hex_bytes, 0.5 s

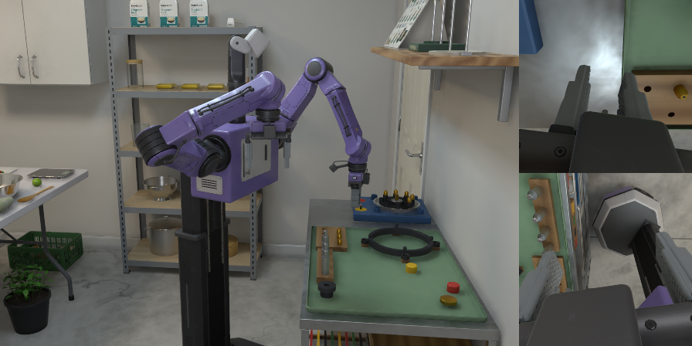R 23 346 1432, 0 100 0, -100 0 -9, 94. L 357 601 1862, 0 100 1, -31 1 -95, 31. Base. Camera 705, 0 25 97, 100 0 0

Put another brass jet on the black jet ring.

8008008008008008000006AEC7694B8087F9957ACD800800800
